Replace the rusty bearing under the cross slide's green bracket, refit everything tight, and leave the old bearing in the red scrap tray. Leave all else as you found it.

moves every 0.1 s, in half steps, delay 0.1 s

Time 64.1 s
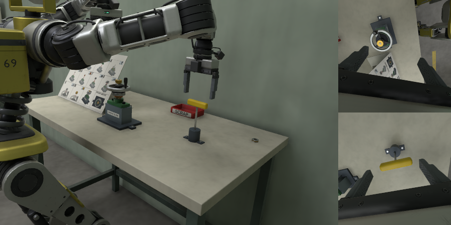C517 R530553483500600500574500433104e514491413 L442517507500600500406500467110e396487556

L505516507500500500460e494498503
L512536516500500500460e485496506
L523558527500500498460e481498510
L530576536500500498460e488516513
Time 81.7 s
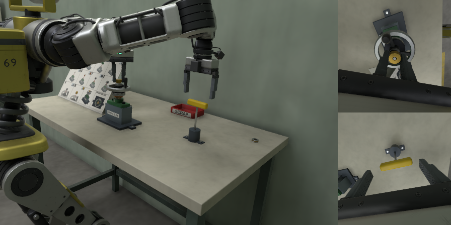C517 R530553483500600500574500433104e514491413 L452553519500600500413500451025e394500561

L500500500500392500500
L500500500500394500500e498484498
L500500500500394500500
L500500500500392500500
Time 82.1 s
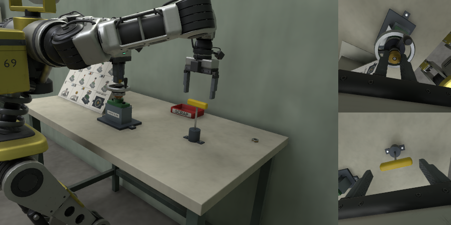C517 R530553483500600500574500433104e514491413 L452553519500600500475500403025e394497561

L500500500500392500500
L500500500500392500500e499482496
L500500500500394500500
L500500500500394500500
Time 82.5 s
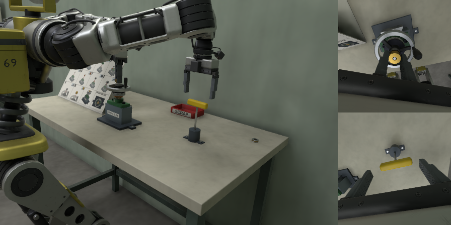C517 R530553483500600500574500433104e514491413 L452553519500600500554500416025e393494560

L500500500500392500500
L500500500500392500500e497476494
L500502500500392500500
L500502500502392500500
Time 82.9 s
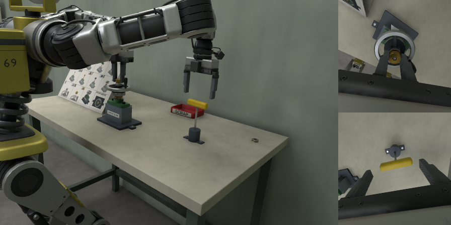C517 R530553483500600500574500433104e514491413 L452553519500600500598500481025e393490559

L500502500500394500500
L500502500500402500500
L500502500500438500500
L500502500500478500500
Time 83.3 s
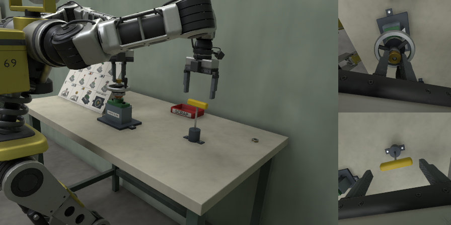C517 R530553483500600500574500433104e514491413 L452553519500600500585500552025e393488558

L500502500500496500500
hold
L500502500500500500510
L500502500500500500508
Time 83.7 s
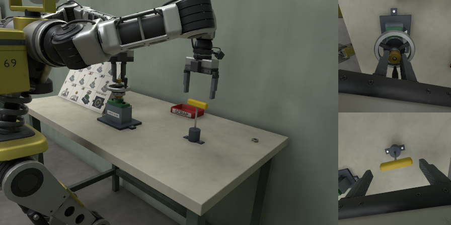C517 R530553483500600500574500433104e514491413 L452553519500600500583500556025e393487558

hold
L500500500500502500500
L500498500500510500500
L500498500500546500500e500502500
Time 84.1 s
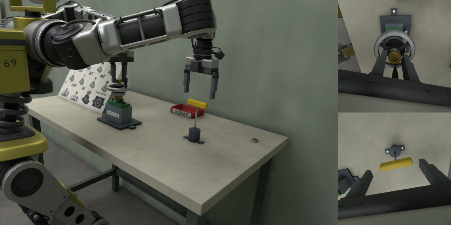C517 R530553483500600500574500433104e514491413 L452553519500600500583500555033e393488558

L500500502500584500500
L500500500500604500500
L500500500500608500500e501516506
L500500500500608500500
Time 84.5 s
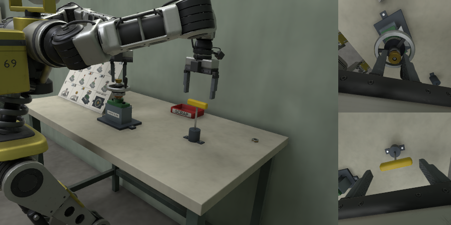C517 R530553483500600500574500433104e514491413 L452553519500600500600500495033e393491559

L500500500500606500500
L500502500500606500500
L500500500500608500500e502512502
L500500500500608500500
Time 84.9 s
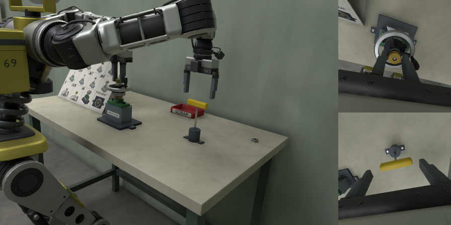C517 R530553483500600500574500433104e514491413 L452553519500600500566500424033e393495560

L500500500500606500500
L500500500500606500500
L500500500502608500500e504510501
L500500500502608500500
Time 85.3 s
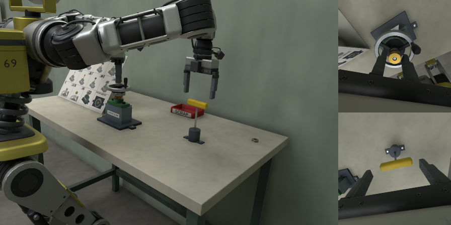C517 R530553483500600500574500433104e514491413 L452553519500600499490499400033e394498561

L500500500500608500500
L500500500500606500500e500508502
L500500500500606500500
L500500500500608500500
